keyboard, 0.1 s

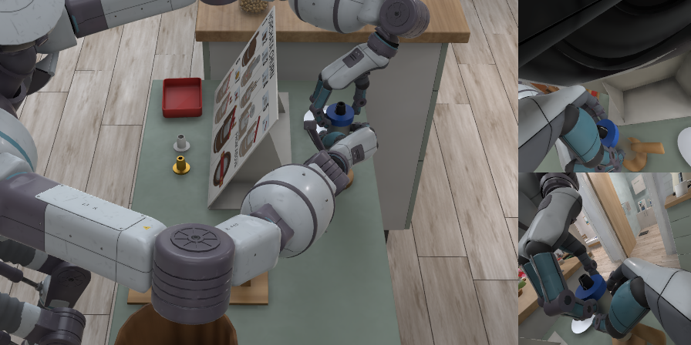R 181 1115 1271, -23 49 84, 96 -1 27, 41, tips 24 26 153, 30 87 154, 6 88 154. L 176 1055 1276, 0 100 -1, 92 1 40, 57, tips 22 -18 153, 29 -96 154, 6 -95 154. Base. Camera 2013, 0 70 72, 100 0 0

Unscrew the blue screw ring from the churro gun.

R> x15 L> d1 s1 q7 x3 index 0 1 0 middle 0 1 0
